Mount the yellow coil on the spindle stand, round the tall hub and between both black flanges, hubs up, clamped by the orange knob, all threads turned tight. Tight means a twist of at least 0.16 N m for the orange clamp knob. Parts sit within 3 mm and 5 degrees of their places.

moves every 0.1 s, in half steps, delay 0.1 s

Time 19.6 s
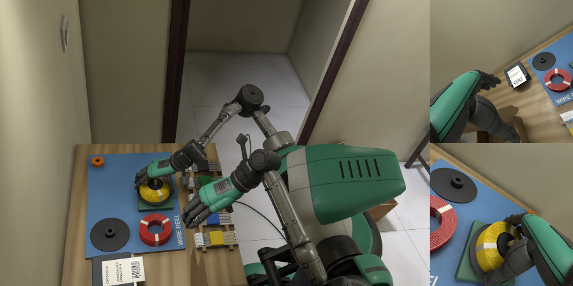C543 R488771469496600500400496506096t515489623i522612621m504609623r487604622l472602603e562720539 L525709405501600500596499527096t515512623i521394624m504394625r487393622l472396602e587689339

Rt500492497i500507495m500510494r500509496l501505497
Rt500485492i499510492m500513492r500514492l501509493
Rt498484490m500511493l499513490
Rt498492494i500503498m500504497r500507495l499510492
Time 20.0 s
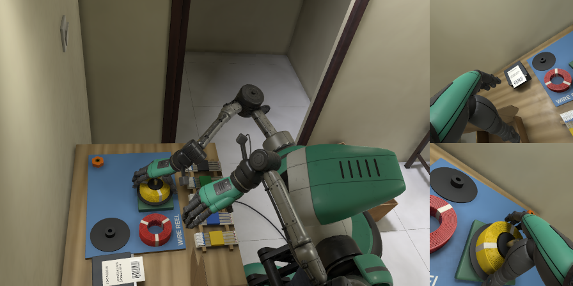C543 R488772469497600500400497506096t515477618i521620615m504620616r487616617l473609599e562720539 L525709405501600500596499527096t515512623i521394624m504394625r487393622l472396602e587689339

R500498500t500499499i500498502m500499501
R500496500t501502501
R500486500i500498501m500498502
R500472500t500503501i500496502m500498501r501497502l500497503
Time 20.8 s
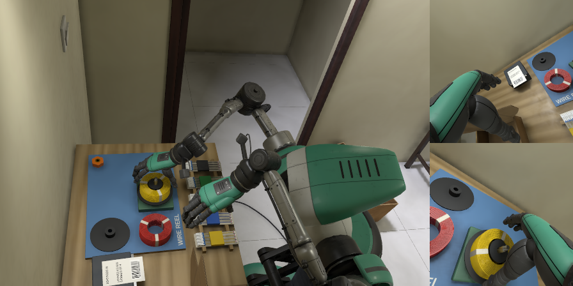C543 R487761468497600500400497505096t515483621i521610622m504612623r487610620l472606601e562717538 L525709405501600500596499527096t515512623i521394624m504394625r487393622l472396602e587689339

R438490416500480498500t500507503i500489503m500488502r500490501l501492504
R431496410500476498500t500511502i500493501m500490500r500489500l501494503
R431502410500476498500t500511502i500491500m500488500r500488500
R433508410498476498500t500508501i500489500m500488500r500488500
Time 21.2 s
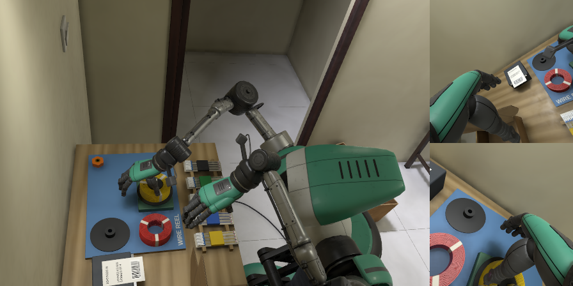C543 R476759455498600501400498493092t515491624i521598626m504598625r488597622l472598606e553707525 L525709404501600500596499527096t515512623i521394624m504394625r487393622l472396602e587689339

R436524414498476500500t500509500i500488500m500488500r500489500l500495502
R438538420498476500500t500511500i500495500m500495500r500495500l500492503
R448548433500478500500t500510500i500495500m500495500r500496500l500492502
R459548449498482500500t500502500m500498500l500491501e459538453
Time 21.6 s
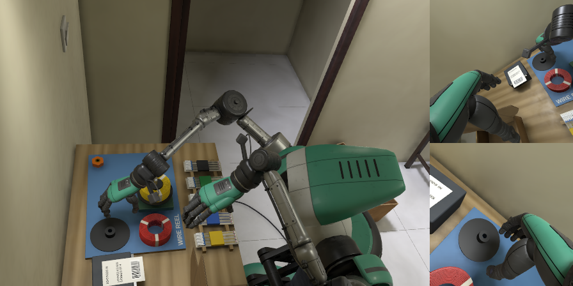C543 R462764436500600500403500475064t515506625i521585625m504585625r488583622l473591609e541706508 L525709405501600500596500527096t515512623i521394624m504394625r487393622l472396602e587689339

R473538467498488500500t501515499i500489499m500493499e469542475
R483526480t500503500i500498500m500498500e482530487
R492512492e492514494
Rt500497500
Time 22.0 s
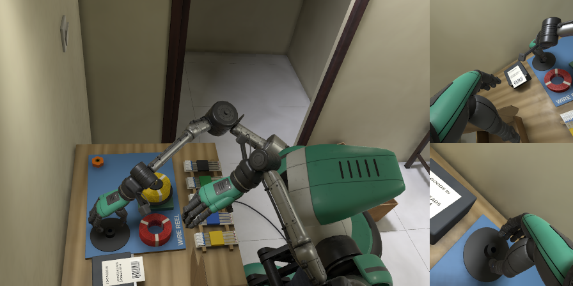C543 R457770429501600500405501468050t515514625i521578625m504580625r488581622l473583609e535712501 L525709405501600500596499527096t515512623i521394624m504394625r487393622l472396602e588689339

R500500500
hold
hold
R498508502
R496516504
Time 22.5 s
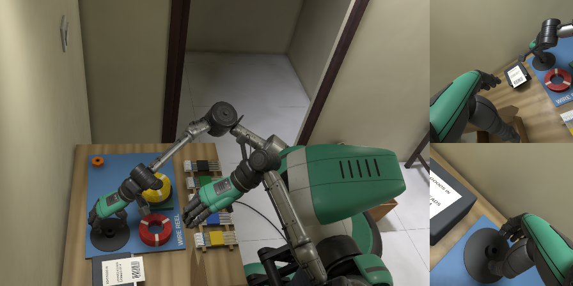C543 R457771429500600500405500468053t515513624i521580625m504580625r488581622l473583609e535713501 L525709405501600500596499527096t515512623i521394624m504394625r487393622l472396602e587689339

R496530506
R498536504t500503500i500497500m500497500r500497500l500497500
R500534502t500509500i500492500m500492500r500492500l500491500
R500522500t500512500i500488500m500488500r500488500l500488500
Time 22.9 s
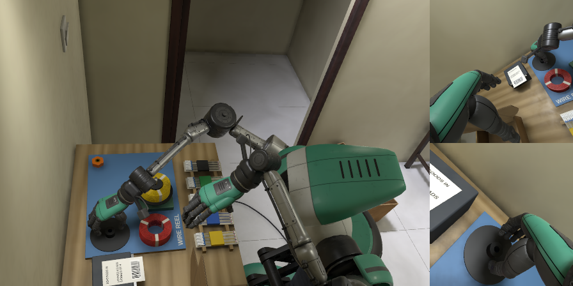C543 R456776430501600500405500468052t515513624i521580625m504580625r488581622l473582609e534715501 L525709405501600500596499527096t515512623i521394624m504394625r487393622l472396602e587689339

R500512500t500511500i500488500m500488500r500488500l500488500
Rt500510500i500487500m500488500r500488500l500488500
Rt500499500i500499500m500499500r500494500l500495500
Rt500505498i500498498m500502499
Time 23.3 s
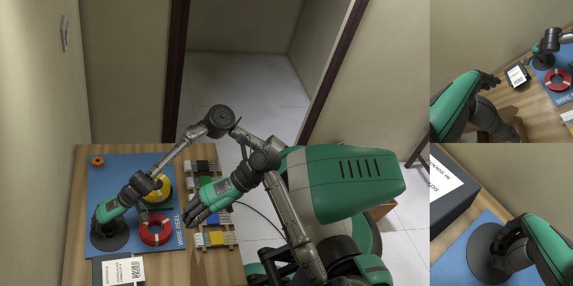C543 R456779430500600500405500468027t515524625i521567626m504566626r488566622l472567609e534716501 L525709405501600500596499527096t515512623i521394624m504394625r487393622l472396602e588689339

Rt501512497i500496498m500501499
Rt501515496i500494498m500498499
Rt501512497i499493498
Rt501513497i499490498m500495499r500498500l500498500
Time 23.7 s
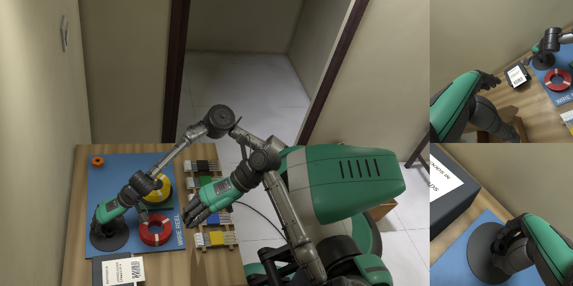C543 R456780430500600500405500468026t515526624i521567625m504567625r488563622l472565609e534716501 L525709405501600500596499527096t515512623i521394624m504394625r487393622l472396602e587689339

hold
Ri500489498
hold
R502492500
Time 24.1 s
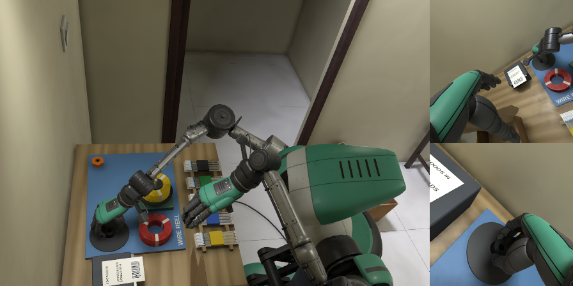C543 R456779430500600500405500468025t515527624i521567626m504566625r488562622l472564609e534716501 L525709405501600500596499527096t515512623i521394624m504394625r487393622l472396602e587689339

R502480500
R508462510
R517448526500504500500
R529434543500508500500
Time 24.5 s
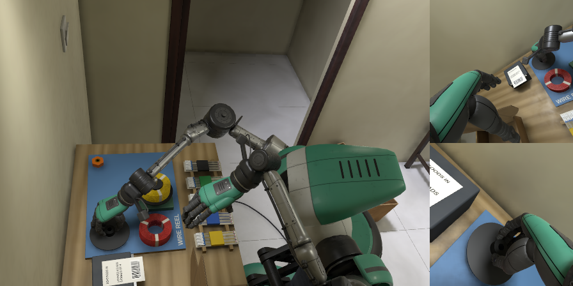C543 R456776430500600500405500468025t515526624i522566626m504566625r488561622l472563609e534715502 L525709404501600500596499527096t515512623i521394624m504394625r487393622l472396602e587689339

R540426555500512500500
R546420561500514500500
R548420563502514500500
R550426569502514500500
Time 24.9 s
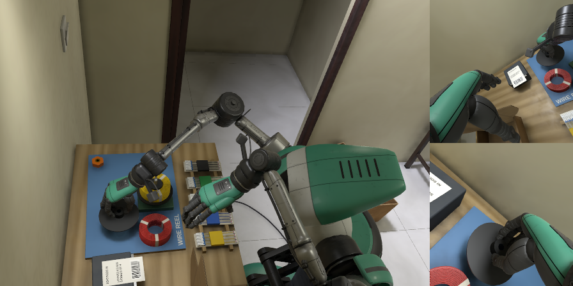C543 R463762440500600499403500475025t515526624i522566626m504566625r488561622l472563609e542709512 L525709405501600500596499527096t515512623i521394624m504394625r487393622l472396602e587689339

R554438577502514498500e548502565
R558456584500514498500
R562476588500514498500
R560494582502514500500
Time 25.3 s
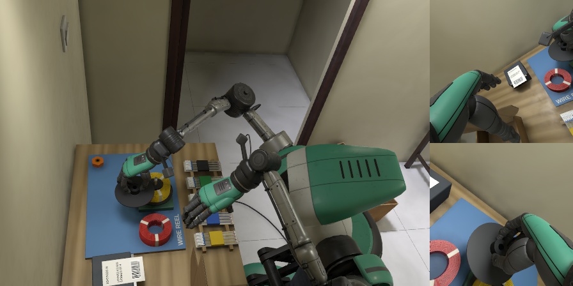C543 R472751452500600500401500483025t515526624i522566626m504566625r488561622l472563609e551709525 L525709404501600500596499527096t515512623i521394624m504394625r487393622l472396602e587689339

R552508573502512498500
R540512557502508498500
R527512539
R517506522502502500500
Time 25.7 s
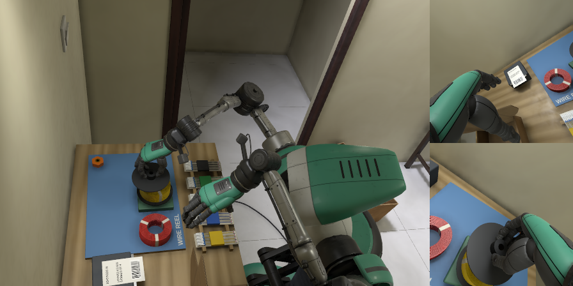C543 R484750469500600499400500492025t515526624i522566626m504566625r488561622l472563609e561717537 L525709405501600500596499527096t515512623i521394624m504394625r487393622l472396602e587689339

R508502508
hold
R500500500500500498500
hold
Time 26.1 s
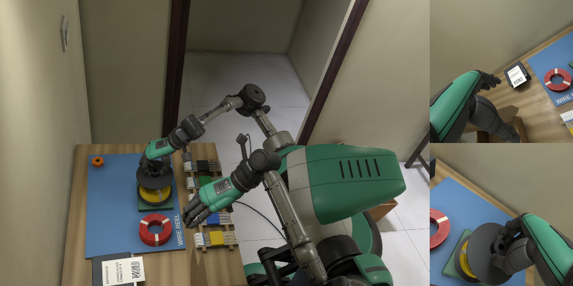C543 R486751472500600500400500493025t515526624i522566626m504566625r488561622l472563609e563719539 L525709405501600500596499527096t515512623i521394624m504394625r487393622l472396602e588689339

Rt502514497m501495498
Rt502512497i499492497m501496498
R502506498498500502500t502509498i499493498
R504514498496500502500t501507498i499494498m500498499
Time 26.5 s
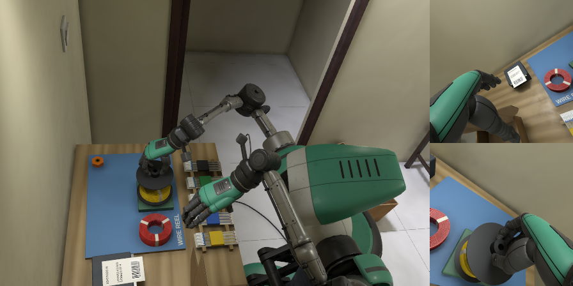C543 R486752472501600500400501493025t516526624i521566626m504566625r488561622l472563609e563719539 L525709405501600500596499527096t515512623i521394624m504394625r487393622l472396602e587689339

R504520500t500506499i499495499
R502522500496500500500t500505499m500499500
R502528500i500496499
R500536500t499505499
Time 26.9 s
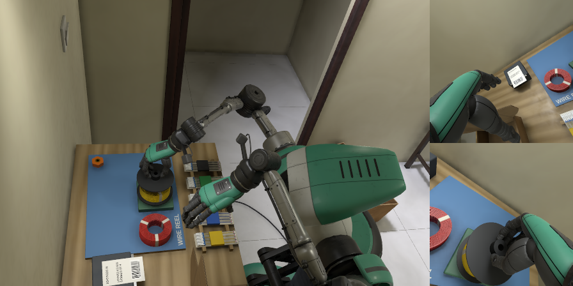C543 R487755471500600498400499493026t516525624i521567625m504566625r488561622l472563609e564721540 L525709405501600500596499527096t515512623i521394624m504394625r487393622l472396602e588689339

R500532500t499504499
R500522500
R500510500i500497500
hold
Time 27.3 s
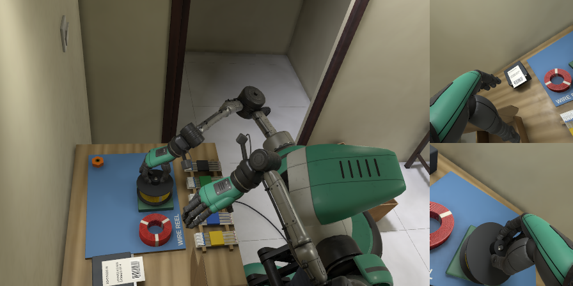C543 R487761471500600497400499493027t516524624i521566625m504566625r488561622l472563609e564723541 L525709405501600500596499527096t515512623i521394624m504394625r487393622l472396602e588689339

hold
Rm500500499
hold
Rt500504499m500500501
Rm500500501
hold
R502498500
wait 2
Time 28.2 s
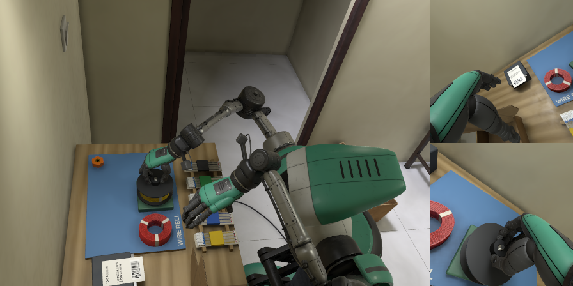C543 R487762471500600497400499493027t516524624i521566626m504566625r488561622l472563609e564724541 L525709405501600500596499527096t515512623i521394624m504394625r487393622l472396602e587689339

R500500500
hold
hold
hold
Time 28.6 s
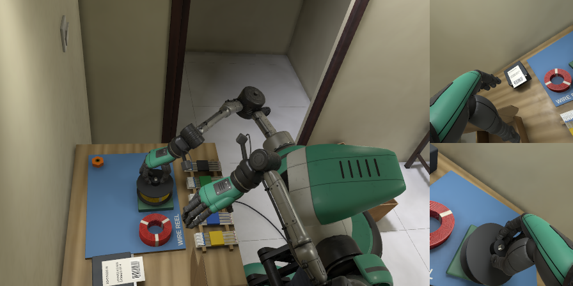C543 R487762471500600497400499493027t515524624i521566626m504566625r488561622l472563609e564724541 L525709405501600500596499527096t515512623i521394624m504394625r487393622l472396602e587689339

R502498500
R502496500
hold
R500500500
hold
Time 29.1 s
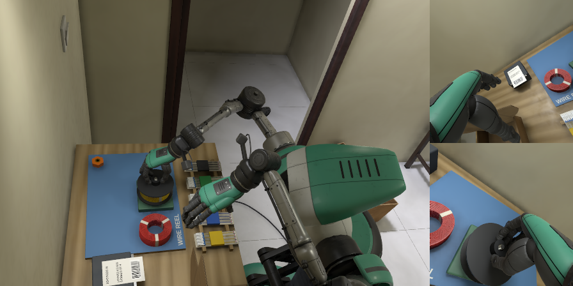C543 R487761471500600497400499493027t515524624i521566626m504566625r488561622l472563609e564724541 L525709405501600500596499527096t515512623i521394624m504394625r487393622l472396602e587689339

hold
hold
R500498498
R502496498
R502498498
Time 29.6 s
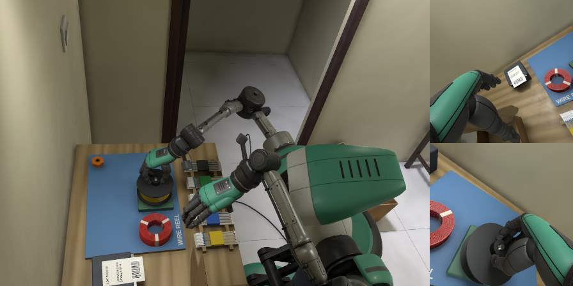C543 R487762471500600497400499493027t515524624i521566626m504566625r488561622l472563609e564723541 L525709405501600500596499527096t515512623i521394624m504394625r487393622l472396602e587689339

hold
R500500500
hold
hold
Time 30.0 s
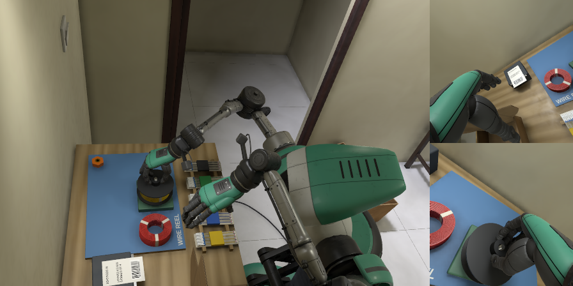C543 R487762471500600497400499493027t515524624i521566626m504566625r488561622l472563609e564723541 L525709405501600500596499527096t515512623i521394624m504394625r487393622l472396602e587689339

hold
R500496502
R500498502
hold
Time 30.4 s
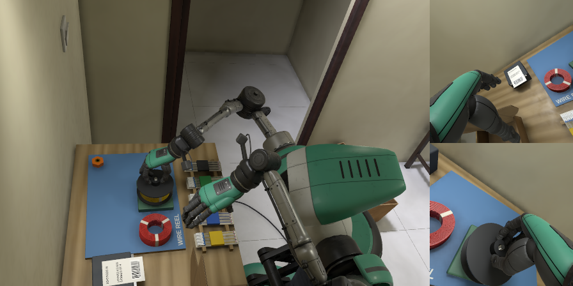C543 R487761471500600497400499493027t515524624i521566626m504566625r488561622l472563609e564723541 L525709405501600500596499527096t515512623i521394624m504394625r487393622l472396602e587689339

hold
hold
Rt500503500i500498499
R500500500t500501500i500499500
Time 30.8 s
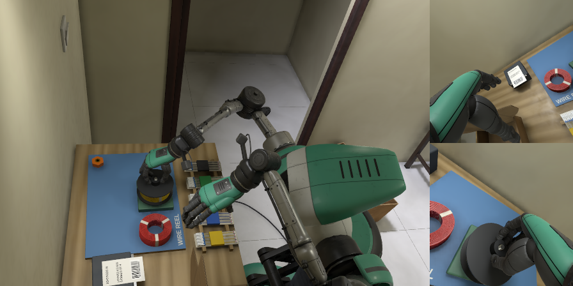C543 R487761471500600497400499493027t515524624i521566626m504566625r488561622l472563609e564723541 L525709405501600500596499527096t515512623i521394624m504394625r487393622l472396602e587689339

Rt500499500i500501500m500501500r500501500l500501500
R500498500t500499500i500501500m500502500r500502500l500502500
R502490498t500498500i500502500m500503500r500503500l500503500
R502480498t500497500i500503500m500503500r500503500l500503500
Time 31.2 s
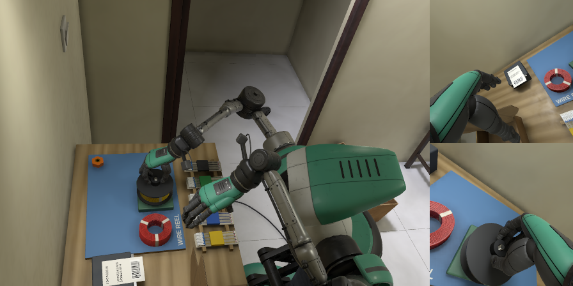C543 R487761471500600497400499493030t515523624i521568626m504568625r488563622l472565609e564723541 L525709405501600500596499527096t515512623i521394624m504394625r487393622l472396602e588689339

R502476500t500494500i500507500m500506500r500507500l500507500
R500478500t500493500i500509500m500508500r500514500l500513500
R500488500t500496500
R500494500
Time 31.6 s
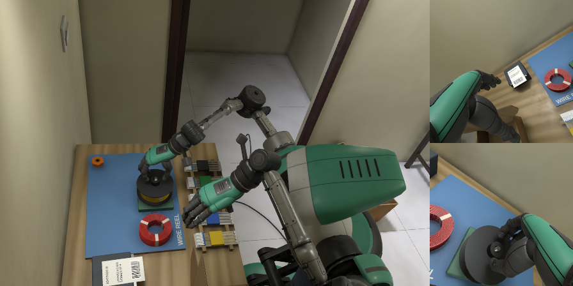C543 R487757471499600497400499493044t515516624i521576626m504575625r488574622l472576609e564722541 L525709405501600500596499527096t515512623i521394624m504394625r487393622l472396602e587689339

hold
hold
Ri500500499
R502506500
R502514500
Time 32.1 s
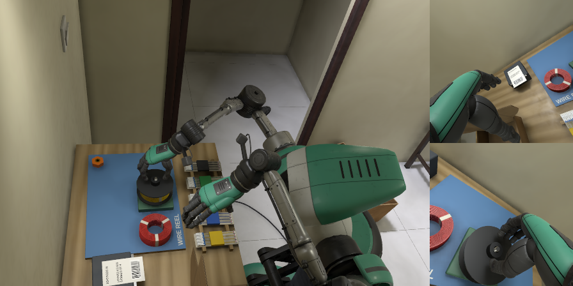C543 R487757471500600497400499493047t515516624i521578626m504577625r488578622l472579609e564722540 L525709405501600500596499527096t515512623i521394624m504394625r487393622l472396602e587689339

R500522500t500507500i500494500m500494500r500494500l500494500
R500522500t500512500i500489500m500489500r500489500l500489500
R500516500t500512500i500489500m500488500r500488500l500488500
Rt500511500i500489500m500488500r500488500l501489500
